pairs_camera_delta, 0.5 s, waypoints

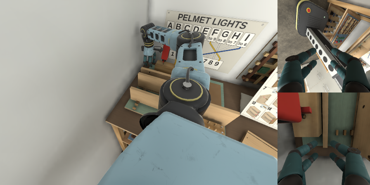R 82 -211 800, 13 61 78, -42 75 -51, 30, tips 19 -23 131, 19 23 131, -19 23 131, -19 -23 131. L -199 585 210, 55 12 82, 1 -99 13, 37, tips 19 27 131, 19 -26 131, -19 -27 131, -19 26 131. Base. Head -62 50. Camera 577, 0 -64 -77

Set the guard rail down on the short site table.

R: position x=+4 y=+42 z=+45 grip=+1 index index_x=+0 index_y=+0 index_z=+0 middle middle_x=+0 middle_y=+0 middle_z=+0 ring ring_x=+0 ring_y=-1 ring_z=+0 | L: grip=+1 thumb thumb_x=+0 thumb_y=+0 thumb_z=-1 index index_x=+0 index_y=+0 index_z=+0 middle middle_x=+0 middle_y=+1 middle_z=+0 ring ring_x=+0 ring_y=-1 ring_z=+0 | base forward=+0 left=+0 turn_left=+0.0
